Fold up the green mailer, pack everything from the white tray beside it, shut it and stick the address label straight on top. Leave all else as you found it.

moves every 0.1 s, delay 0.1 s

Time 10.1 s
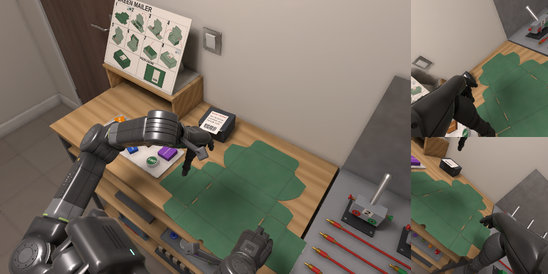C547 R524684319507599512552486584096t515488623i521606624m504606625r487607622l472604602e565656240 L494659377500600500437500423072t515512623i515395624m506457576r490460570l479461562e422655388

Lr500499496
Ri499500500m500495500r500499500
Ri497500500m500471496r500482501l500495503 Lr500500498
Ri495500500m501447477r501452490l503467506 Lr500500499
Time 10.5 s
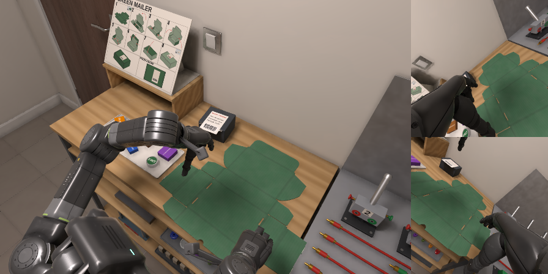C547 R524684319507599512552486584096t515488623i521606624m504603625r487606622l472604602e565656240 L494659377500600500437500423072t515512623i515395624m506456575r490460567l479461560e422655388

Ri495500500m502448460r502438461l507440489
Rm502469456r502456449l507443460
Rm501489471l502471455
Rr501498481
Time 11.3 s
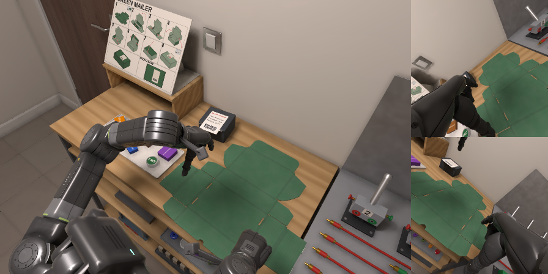C547 R524684319507599512552486584072t515488623i515605624m506543574r490540567l479539560e565656240 L494659377500600500437500423072t515512623i515395624m506456575r490460566l479461560e422655388

R489505507t500506502i500488502 L501503501500505500500t500494502i500510502
R475514519t500511501i500483499 L504510502500512500500t500489502e488505505
R462523530t500511501i500486497e493493559 L506516504500518500500t500489501e482506507
R458525535t500510500i500490490 L506518505500520500500t500490500i500504500e480504506
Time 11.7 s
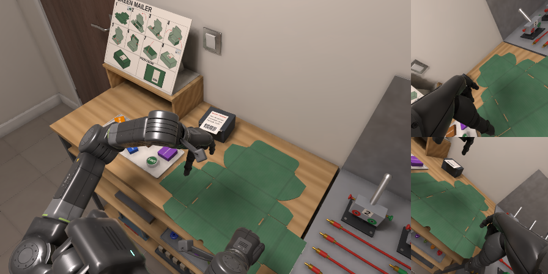C547 R519687323507599512552486584056t515496625i515590625m506543574r490540566l479539560e565656246 L495661377499600500430499429059t515504625i515404626m506456575r490460566l479461560e421656389

R457525534t500509495i501490484 L506517505500521500500t500498499i500504499e484510506
R458525532t500511489i501490487 L506516503500521500500t500497500i500504500e490513505
R468520524t500512483i500497492 L507517503500520499500t500496500i500503500m500500499l500500499
R482510513t500510486i500497498 L508517503500520499500t500498500i500501500
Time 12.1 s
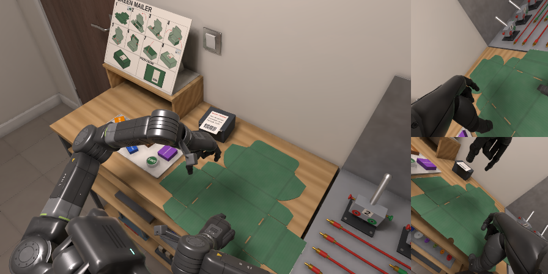C547 R503697336507599511552486584036t516510617i516577609m506543574r490540566l479539560e559654271 L498668379499600500413499450051t515498624i515409625m506456575r490460566l479461560e415659391

R495502503t499502498i500497499 L508517504500520499500
Rt500507502i502490498m500500497r500501498l500500498 L508516503500521500500
Rt501502498i500499500m501500500r500501500l501500500 L508517503500521500500
Rt501505496i501497499m500500499r500500499l500500499 L507518503500520500500e504521501
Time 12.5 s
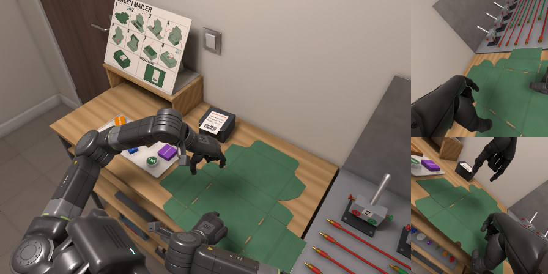C547 R501699338507599512552486584024t515518611i517571606m506543573r490540565l478539559e556655278 L501675381499600500403499475049t516497624i515410625m506456574r490460566l478461559e413666393

Rt500496497i499505501m500500502r500500501l500500501 L508518504500520500500
Rt500498499i500502500m500500501 L507517504500520500500
Rt500499499i499503501 L508517504500521500500
L508517503500521500500
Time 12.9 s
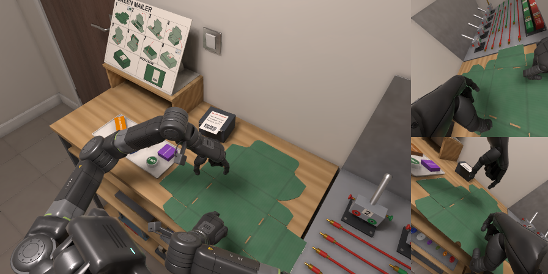C547 R501699338507599512552486584027t516517607i517574607m506543574r490541566l478539560e556655278 L504682383499600500400499502049t516497624i515410625m506456574r490460566l478461559e415673393

Rt500501500 L508517503500521500500
L508517503500520500500
L507517503500520500500
L508518503500521500500
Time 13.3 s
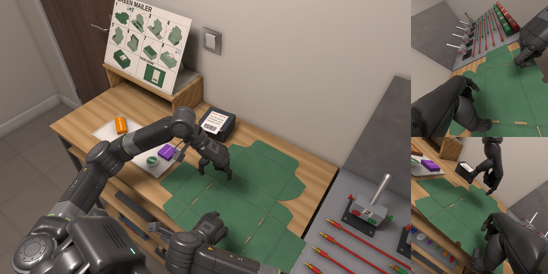C547 R501699338507599512552486584025t516519607i516575608m506543574r490541566l478539560e556655277 L507689384499600500404499528049t516497624i515410625m506456574r490460566l478461559e418678392

L507517504500521500500
L508517504500521500500
L506513503500515500500
L503506501500508499500
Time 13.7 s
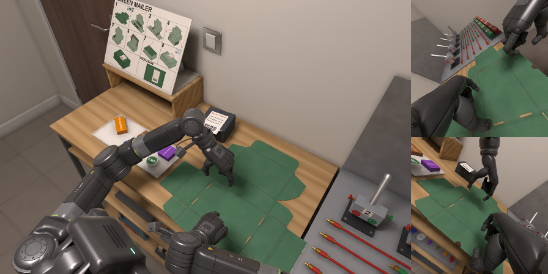C547 R501699338507599512552486584025t516519607i516575608m506543574r490541566l478539560e556655277 L510696386499600500415499553049t516497624i515410625m506456574r490460566l478461559e424681390

L500501499
hold
hold
hold
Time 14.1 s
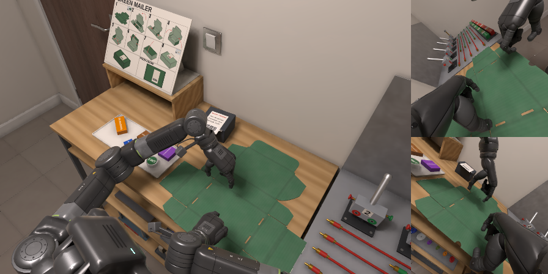C547 R501699338507599512552486584025t516519607i516575608m506543574r490541566l478539560e556655277 L511697386500600500417500556049t516497624i515410625m506456574r490460566l478461559e425682390

hold
L499498499
R500499499
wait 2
R500501500 L499501499
R500509499 L500512499
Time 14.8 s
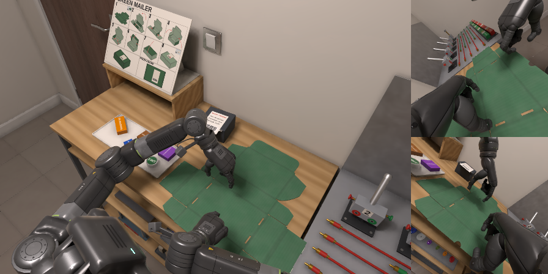C547 R501699338507599512552486584025t516519607i516575608m506543574r490541566l478539560e556655277 L511697386500600500417500556049t516497624i515410625m506456574r490460566l478461559e425682390

R500518499 L500525499
R500524499 L501534499m500500501
R501524499 L501534499e495516499
R500516499 L500527499
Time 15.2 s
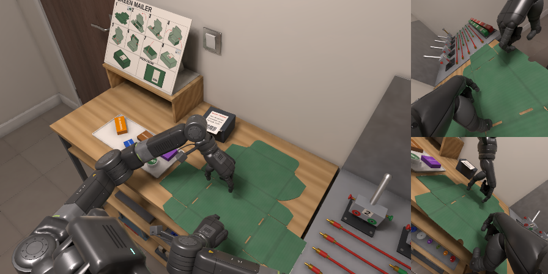C547 R501705338507599512552486584025t516519607i516575608m506543574r490541566l478539560e557659278 L511704386500600500417500556049t516497624i515410625m506456574r490460566l478461559e424687390

L499519499
R499500499 L499514499
L500513499
L500512499501501501500
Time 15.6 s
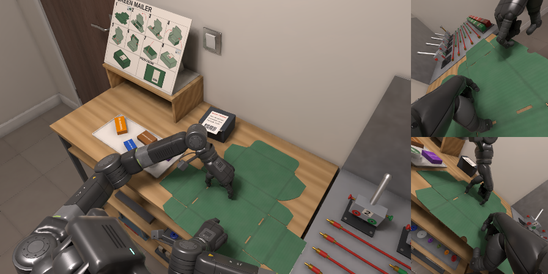C547 R501709338507599512552486584025t516519607i516575608m506543574r490541566l478539560e557661279 L511713386500600500417500556049t515497624i515410625m506456575r490460566l478461559e422691389

hold
Li500498500
L499512500500500502500t499499500
hold
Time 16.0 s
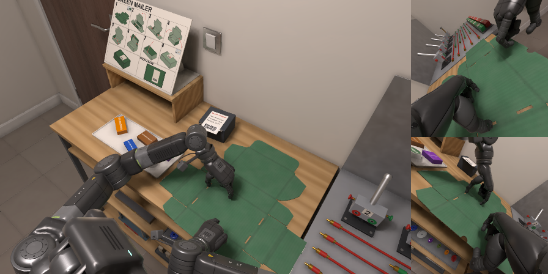C547 R501709338507599512552486584025t516519607i516575608m506543574r490541566l478539560e557661278 L511713386501600501418500557049t516498624i515411625m506456575r490460566l478461559e422691389

Li501497501
hold
R501498500 Lt499498501
R501498500 L499512500i501496500
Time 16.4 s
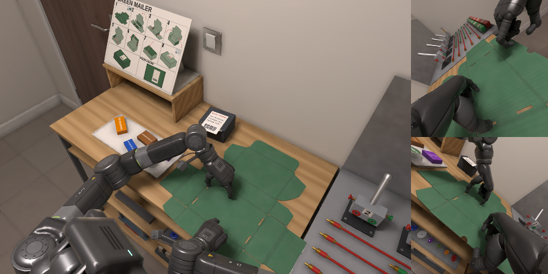C547 R501709338507599512552486584025t516519607i516575608m506543574r490541566l478539560e557661278 L511713386501600500418501557049t516498624i515411626m506456575r490460566l478461559e422691389

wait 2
Li501497500
Lt499492500i500506500m500500498r500500499
R500505500503500498500 L499513500t500485500i501513500m500500497r500500497l501500497
R501515501510500494500 L499515500t500481499i501518499m500500497
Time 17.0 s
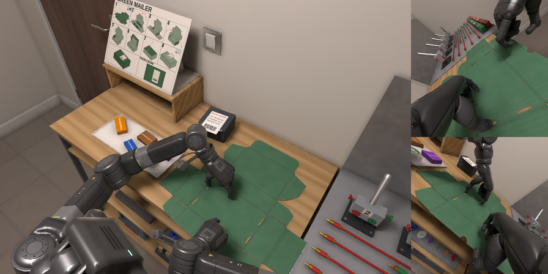C547 R502709338507599512552486584025t516519607i516575608m506543574r490541566l478539560e557661278 L511713386501600500418501557049t516497625i515411626m506456574r490460565l478461559e422691389

R501523501515500490500 L499516501t500482500i501516500m500500497r500500497
R502522501518500489500e495517514 L499516501t500487500i501512500m500500497r500500497l501499497
R502517503516500490500e495513513 Lt500495500i501507500m500500497
R504510505511500494500 Lt500498500i501504500m500500497r500500497
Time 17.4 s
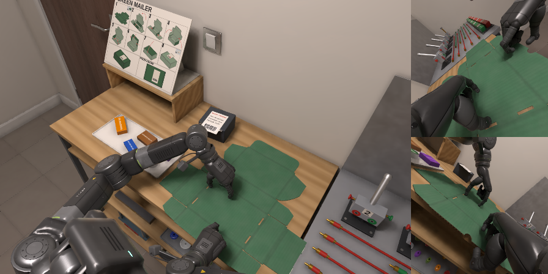C547 R503716339519593530549464580026t516519607i516575608m506543574r490541566l478539560e556667282 L512713386501600500418501557042t516492625i515413626m506456570r490460561l479461555e423691389

R505504506506500497500 Lt499500500i500502500m500500497l500499498
R506501507 Lt499501500i500501500r499499499l499499499
R505497506499500500500 Lt499502500i500500501m501500500r499499500l500500501
R503492505496500502500 Li500499500m500500502r500499502l500500502
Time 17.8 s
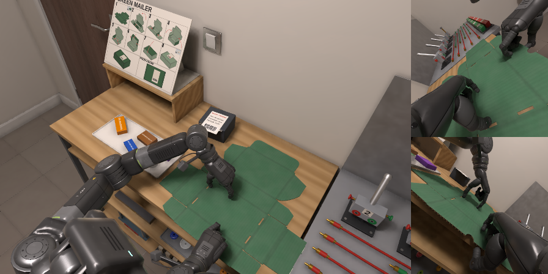C547 R505718342522590537547456577026t516519607i516575608m506543574r490541566l478539560e556669283 L512713386501600500418500557043t516492624i515413625m506456566r490459559l479459553e423691389

R503489504492500504500 Lt499503500m500500503r500500503l500501503
R504488505487500508500 Li500498500m500500503
R504486506489500507500 Lm500500503r500500502l500501502
R505481507498500502500t500501499e501485493 Lt499504500r500500502l501500502
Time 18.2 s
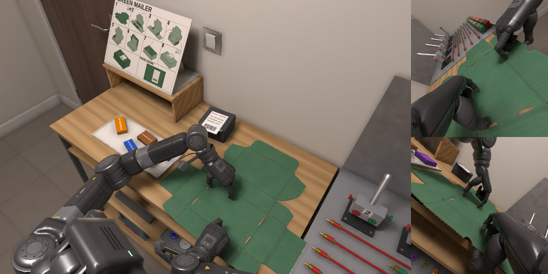C547 R505715343516595526550469581027t516517607i516575608m506543574r490541566l478539560e557666280 L512713386501600501418500557043t515492624i515413625m507456570r490459562l478460556e423691389

R506478509505499497500 Lm500500502
R509477511506499496500
R511479515502498499500t499503498 Lr500500501l500500501
R514482518498498502500 Lt500504500m500500501
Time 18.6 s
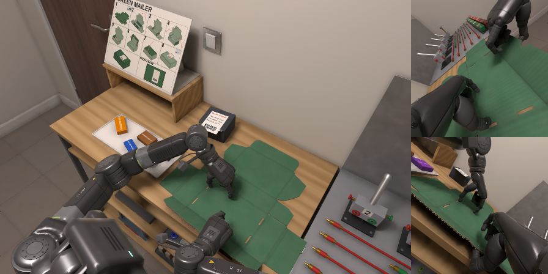C547 R508708346518594530548465581027t517517607i516575608m506543574r490541566l478539560e558662277 L512713386501600501418500557043t515492624i514413625m507456572r490459564l479460558e423691389

R517485522494497504500
R518489524492496504500t500503499e503493490 Li501497500
R525493521492495504500e506496484
R535498511494493504500e510502472
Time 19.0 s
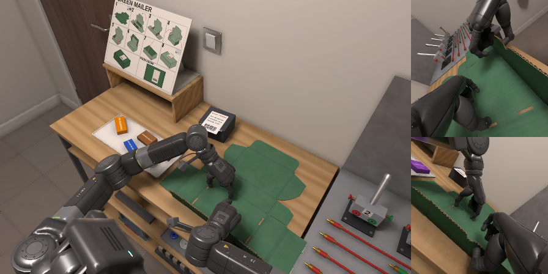C547 R513703353513596523546474585026t517518606i516575608m506543574r490541566l478539560e559659273 L512713386501600501418500557043t515492624i515412625m506456573r490459565l479461559e423691389

R539503507496493503500
R531509510497492502500
R518511512498493501500t497501499
R508511509
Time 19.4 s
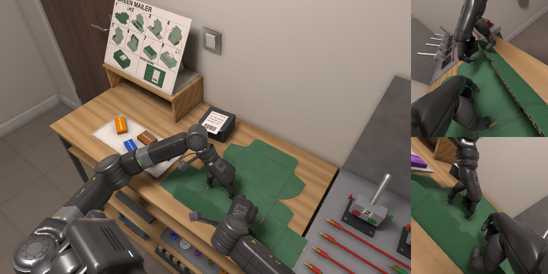C547 R524705357507598518538480590025t518519606i516575608m506543574r490541566l478539560e562661265 L512713386501600501418500557043t516492624i514411625m506456573r490459565l479461559e423691389

R504508504
R502506501
R499502499498497500500t498500500
R496496497495492501500t498499500
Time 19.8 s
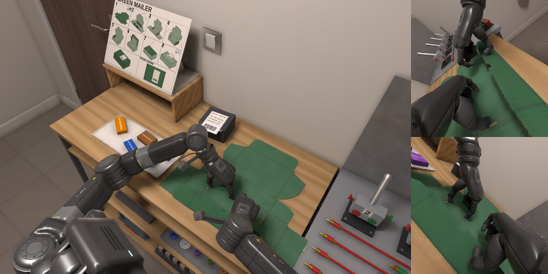C547 R525707358507598518536481591024t517520605i516575608m506543574r490541566l478539560e563663264 L512713386500600501418500557043t516491624i514411625m506456573r490459565l479461559e423691389

R490490490495487501500t498498501
R484486480497484501500
R481486468499483500500e505493471
R485486460499483500500e506494461
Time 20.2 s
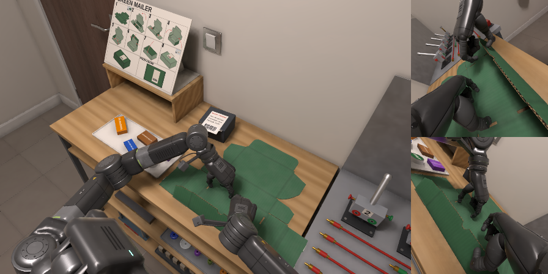C547 R521703353503599514521486597026t516519606i516575608m506543574r490541566l478539560e563661261 L512713386500600501418500557043t516492624i514411625m506456573r490459565l479461559e423691389

R495487455501485498500
R509491454502488496500
R521496454504491493500t501500500
R526499456504492492500
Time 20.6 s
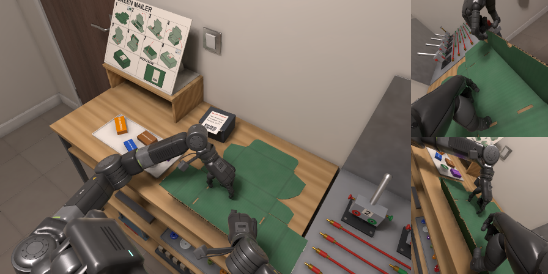C547 R521699337504599517503483599026t515519606i516575608m506543574r490541566l478539560e566660244 L512713386500600501418500557043t516492624i514411625m506456573r490459565l479461559e423691389

R521500465504494493500
R511500480
hold
hold
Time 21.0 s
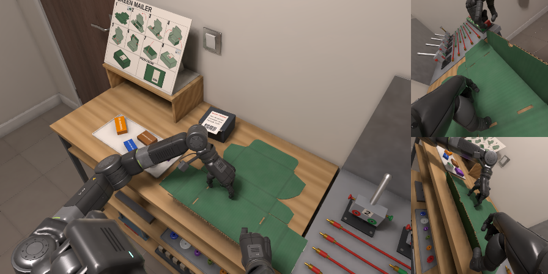C547 R528699325510597522495478598026t516518606i516575608m506543574r490541566l478539560e564665224 L512713386501600501418500557043t516492624i514412625m506456573r490459565l479461559e423691389

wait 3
R500500501
R500501502
hold
hold
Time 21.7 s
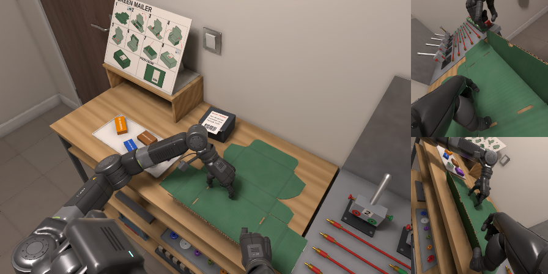C547 R528699325510597521495479598026t516518606i516575608m506543574r490541566l478539560e564665224 L512713386501600501418500557043t516492624i514412625m506456573r490459565l479461559e423691389

R499499501
hold
R500501501500499500500
R505512505500498500500
R511524510500498500500
R512532512e502510503
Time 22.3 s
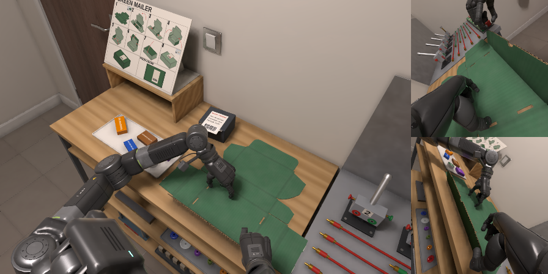C547 R529700326510597522494479598026t516518606i516575608m506543574r490541566l478539560e564666224 L512713386501600501418500557043t516492624i514412625m506456573r490459565l479461559e423691389

R510531512500499500500
R511519513500498499500
R514506515500495499500
R514497518500490498500
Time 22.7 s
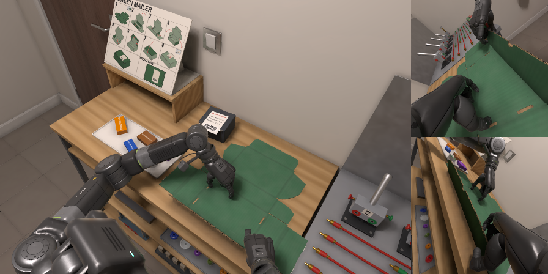C547 R533711330509597521492479597026t516518606i516575608m506543574r490541566l478539560e565670226 L512713386501600501418500557043t516492624i514412625m506456573r490459565l479461559e423691389

R511495519500485498500
R507494521500481500500
R504493522499480503500
R500494522498481505500
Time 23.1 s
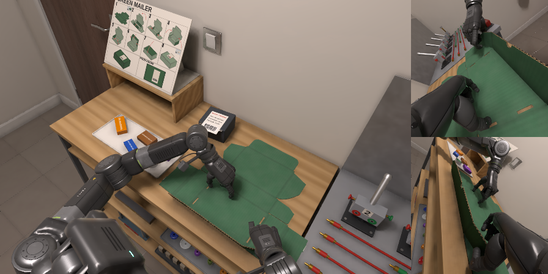C547 R538710337507597523475480595026t517518606i516575608m506543574r490541566l478539560e566669230 L512713386501600501418500557043t516492624i514412625m506456573r490459565l479461559e423691389

R496495521498481506500
R492495519497481508500e502504528
R489495518496482509500e501505531
R486495517495483509500e499504535
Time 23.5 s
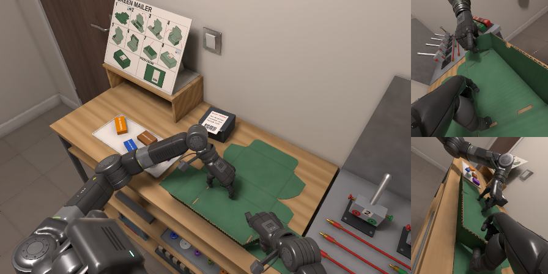C547 R537708344494598520454480586026t517518606i516575608m506543574r490541566l478539560e567670240 L512713386501600501418500557043t516492624i514412625m506456573r490459565l479461559e423691389

R483496515494483508500
R480497512493483508500t499501500
R477498510493483509500
R475500508493484509500
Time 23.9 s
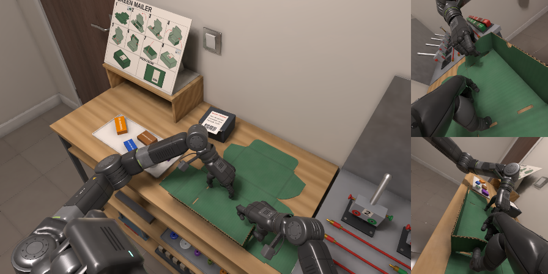C547 R530707350480597510438479575026t516518606i516575608m506543574r490541566l478539560e566672253 L512713386501600501418500557043t516492624i514412625m506456573r490459565l479461559e423691389

R473500505494484509500
R473502501495485508500
R474503498496487507500
R477505495497490504500t501500500e497504512
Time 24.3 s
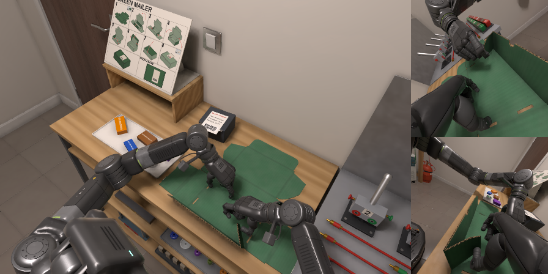C547 R520706351468595496426477563025t515519606i516575608m506543574r490541566l478539560e564675264 L512713386500600501418500557043t516492624i514412625m506456573r490459565l479461559e423691389

R482505495499492501500
R488504495500495500500
R495501498
R508496503500504500500
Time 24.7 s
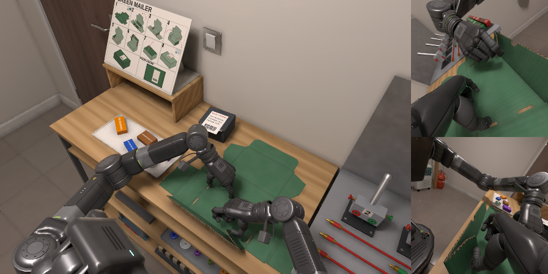C547 R513708349465593491420476554025t516519606i516575608m506543574r490541566l478539560e563677268 L512713386500600501418500557043t516492624i514412625m506456573r490459565l479461559e423691389

R519492507500508500500
R523490506501511498500
R521491502503512495500t500499500
R519491498504512493500
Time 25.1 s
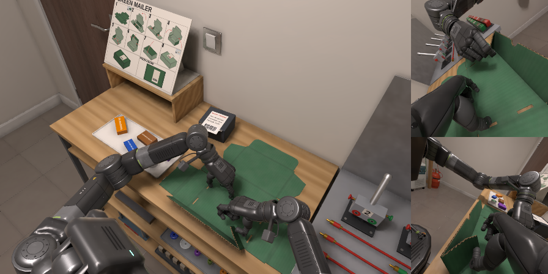C547 R518706351465594494424476560025t516519606i516575608m506543574r490541566l478539560e563676266 L512713386501600501418500557043t516492624i514412625m506456573r490459565l479461559e423691389

R519492498504511492500
R519493499506507492500e503489483
R519493501508504492500
R520494502510502492500t500501500
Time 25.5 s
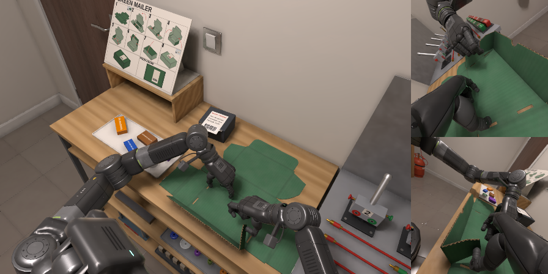C547 R526703350474596503431479569026t516518606i516575608m506543574r490541566l478539560e565672259 L512713386501600501418500557043t516492624i514412625m506456573r490459565l479461559e423691389

R522495503509502492500
R534497507506502494500
R548499513502502496500
R555507517498502497500
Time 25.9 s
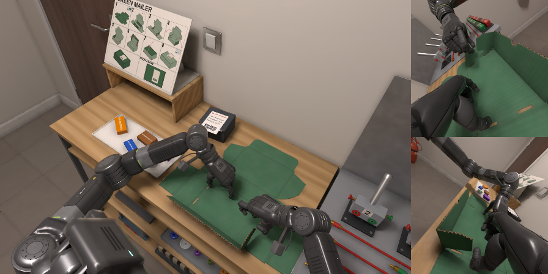C547 R536701352484598515431478569025t516519606i516575608m506543574r490541566l478539560e566671255 L512713386501600501418500557043t516492624i514412625m506456573r490459565l479461559e423691389

R557514518496502496500e494501528
R554520517496501496500e492501532
R551521516496501496500e490502534
R534515510e492502525
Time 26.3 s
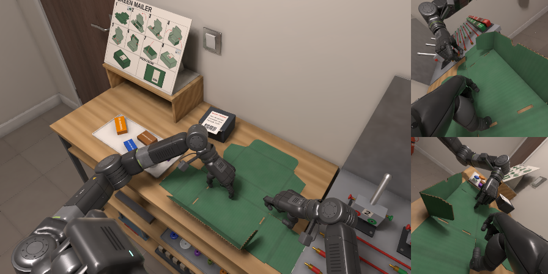C547 R557706358488599512431483571025t516519606i516575608m506543574r490541566l478539560e564672264 L512713386500600501418500557043t516492624i514412625m506456573r490459565l479461559e423691389

R515507505
hold
hold
hold
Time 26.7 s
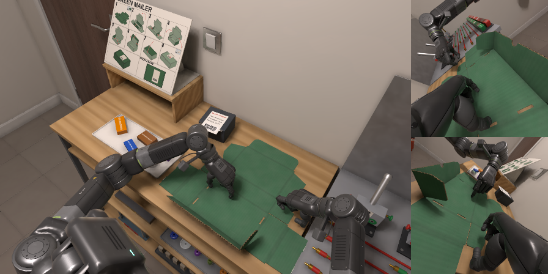C547 R566710361490599510431486571025t516519606i516575608m506543574r490541566l478539560e562673270 L512713386501600501418500557043t516492624i515412625m506456573r490459565l479461559e423691389

R498509502
R497518502
R497522502
R498516502
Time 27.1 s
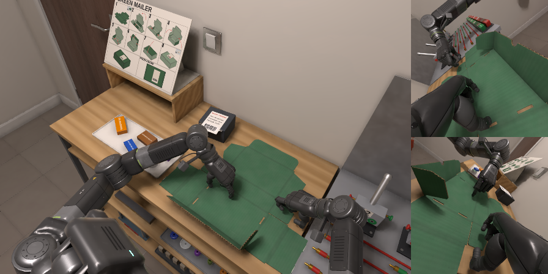C547 R566713361490599510432486571025t516519606i516575608m506543574r490541566l478539560e562674270 L512713386501600501418500557043t516492624i514412625m506456573r490459565l479461559e423691389

R497509502
R496503503
R495502503
R494502505t500499501
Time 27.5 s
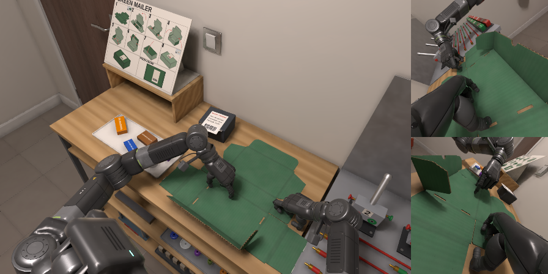C547 R565717361490599510432486572025t516519606i516575608m506543574r490541566l478539560e562676270 L512713386501600501418500557043t516492624i514412625m506456573r490459565l479461559e423691389

R494502505
R494502505
R495500503
R495497502501500501500t501500500
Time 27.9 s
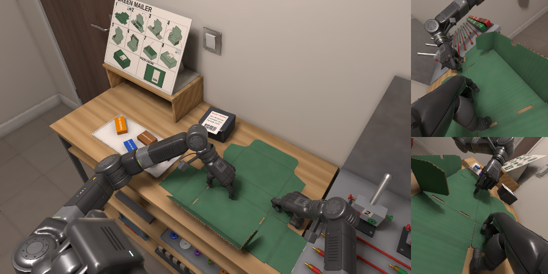C547 R564717363491599510432486572026t516518607i516575608m506543574r490541566l478539560e561676271 L512713386501600501418500557043t516492624i514412625m506456573r490459565l479461559e423691389

R496495502
R497492502502500502500
R497488503502500502500t502502499
R496486504503500503500
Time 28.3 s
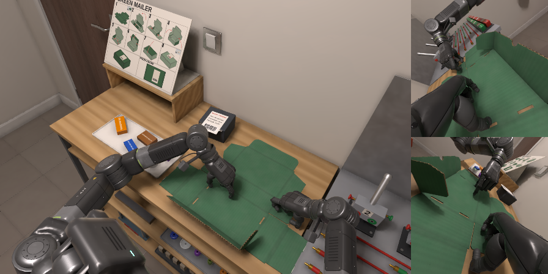C547 R564716363490599511432485572028t516516607i516575608m506543574r490541566l478539560e562676271 L512713386501600501418500557043t516492624i515412625m506456573r490459565l479461559e423691389

R495484505503500503500t501503499
R494484506504500504500
R493484508504500504500t500504498
R492485509504500504500e499496504
